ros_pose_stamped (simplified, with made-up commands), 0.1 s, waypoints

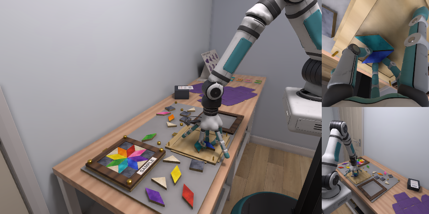R 442 231 35, 0 0 -100, -31 -95 0, 34, tips 0 -25 146, 107 -35 135, 16 22 147, -14 19 146, -109 -36 133. Base. Camera 296 937 520, 43 -81 -40, -89 -46 -3
pose: {position: {x: 0.4421, y: 0.2306, z: 0.0355}, orientation: {x: 0.988, y: -0.156, z: 0.002, w: 0.001}}
gripper: {position: 0.0343}
thumb: {thumb_x: 0.0000, thumb_y: -0.0252, thumb_z: 0.1465}
index: {index_x: 0.1070, index_y: -0.0347, index_z: 0.1346}
middle: {middle_x: 0.0158, middle_y: 0.0218, middle_z: 0.1467}
ring: {ring_x: -0.0140, ring_y: 0.0187, ring_z: 0.1456}
little: {little_x: -0.1090, little_y: -0.0358, little_z: 0.1327}
base: {forward: 0.0000, left: 0.0000, turn_left: 0.000}

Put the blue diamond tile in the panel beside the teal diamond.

pose: {position: {x: 0.4420, y: 0.2306, z: 0.0350}, orientation: {x: 0.988, y: -0.152, z: -0.002, w: 0.000}}
gripper: {position: 0.0327}
thumb: {thumb_x: 0.0000, thumb_y: -0.0240, thumb_z: 0.1463}
index: {index_x: 0.1078, index_y: -0.0346, index_z: 0.1347}
middle: {middle_x: 0.0157, middle_y: 0.0207, middle_z: 0.1466}
ring: {ring_x: -0.0140, ring_y: 0.0186, ring_z: 0.1456}
little: {little_x: -0.1095, little_y: -0.0360, little_z: 0.1325}
base: {forward: -0.0006, left: 0.0002, turn_left: 0.000}
